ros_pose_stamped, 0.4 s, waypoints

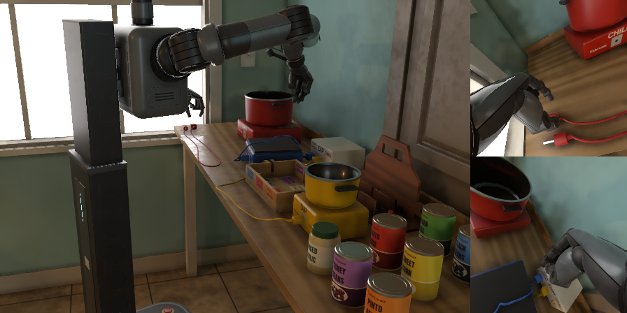R 626 -12 242, -17 -5 -98, 95 24 -18, 0, tips 15 44 116, 24 47 123, 6 49 123, -14 43 56. L 533 603 76, -6 -20 -98, -99 12 3, 21, tips 17 -20 124, 26 -72 125, 6 -44 75, -13 -41 67. Base. Camera -493 -1336 574, 52 80 -31, 84 -54 1
right_pose: {position: {x: 0.6264, y: -0.0120, z: 0.2424}, orientation: {x: -0.613, y: -0.785, z: 0.073, w: 0.055}}
right_gripper: {position: 0.0000}
right_thumb: {thumb_x: 0.0145, thumb_y: 0.0440, thumb_z: 0.1163}
right_index: {index_x: 0.0235, index_y: 0.0474, index_z: 0.1234}
right_middle: {middle_x: 0.0056, middle_y: 0.0487, middle_z: 0.1230}
right_ring: {ring_x: -0.0136, ring_y: 0.0433, ring_z: 0.0561}
left_pose: {position: {x: 0.5329, y: 0.6028, z: 0.0759}, orientation: {x: 0.660, y: -0.744, z: 0.055, w: 0.087}}
left_gripper: {position: 0.0210}
left_thumb: {thumb_x: 0.0171, thumb_y: -0.0205, thumb_z: 0.1238}
left_index: {index_x: 0.0258, index_y: -0.0720, index_z: 0.1251}
left_middle: {middle_x: 0.0056, middle_y: -0.0438, middle_z: 0.0751}
left_ring: {ring_x: -0.0131, ring_y: -0.0405, ring_z: 0.0667}
base: {forward: 0.0000, left: 0.0000, turn_left: 0.000}

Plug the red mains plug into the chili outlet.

right_pose: {position: {x: 0.6261, y: -0.0125, z: 0.2424}, orientation: {x: -0.612, y: -0.785, z: 0.073, w: 0.055}}
right_gripper: {position: 0.0062}
right_thumb: {thumb_x: 0.0134, thumb_y: 0.0306, thumb_z: 0.1190}
right_index: {index_x: 0.0246, index_y: 0.0549, index_z: 0.1260}
right_middle: {middle_x: 0.0056, middle_y: 0.0535, middle_z: 0.1260}
right_ring: {ring_x: -0.0137, ring_y: 0.0436, ring_z: 0.0548}
left_pose: {position: {x: 0.5383, y: 0.6335, z: 0.0713}, orientation: {x: 0.661, y: -0.743, z: 0.054, w: 0.085}}
left_gripper: {position: 0.0209}
left_thumb: {thumb_x: 0.0170, thumb_y: -0.0206, thumb_z: 0.1238}
left_index: {index_x: 0.0259, index_y: -0.0722, index_z: 0.1251}
left_middle: {middle_x: 0.0056, middle_y: -0.0445, middle_z: 0.0752}
left_ring: {ring_x: -0.0131, ring_y: -0.0404, ring_z: 0.0670}
